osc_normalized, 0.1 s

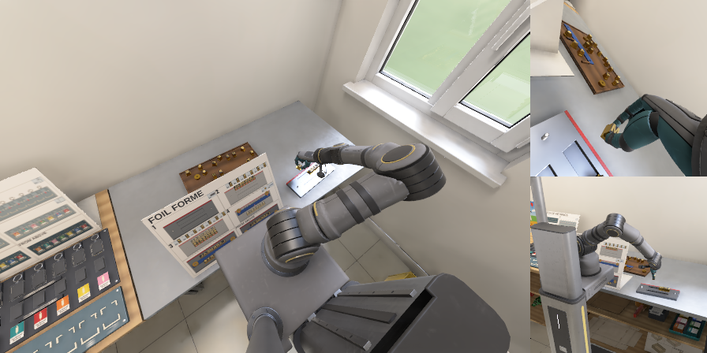R 313 -290 81, 13 3 -99, 95 28 13, 5, tips 13 27 105, 13 53 105, 6 37 57. Base. Head -34 58. Camera -4 118 766, 44 -30 -84, -57 -82 0

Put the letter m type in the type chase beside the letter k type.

[-0.033, -0.035, -0.034, 0.004, 0.004, -0.045, 1.00, 0.000, 0.000, 0.000, 0.000, 0.000, 0.000, 0.000, 0.000, 0.000, 0.000, 0.000, 0.000, 0.000, 0.000]
